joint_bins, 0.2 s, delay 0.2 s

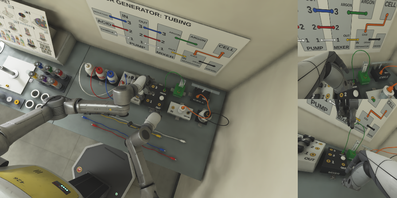R joints 11 28 -48 101 -16 -61 78, 574 -155 91, 20 11 -97, 96 -21 17, 9, tips 16 33 134, 17 69 136, 7 47 80, -11 43 71. L joints 39 9 -53 86 0 -65 100, 688 -96 233, 18 -56 -81, -95 -31 0, 14, tips 15 -30 134, 17 -72 135, 7 -47 80, -11 -44 71. Torso joints 922. Base. Camera 415 -223 1231, 20 12 -97, 51 -86 0

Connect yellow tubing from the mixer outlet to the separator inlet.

128 127 127 129 127 126 128 22 128 128 128 128 128 128 128 128 128 128 128 128 127 130 129 131 128 128 128 34 128 128 128 128 128 128 128 128 128 128 128 128 128 128 127 128
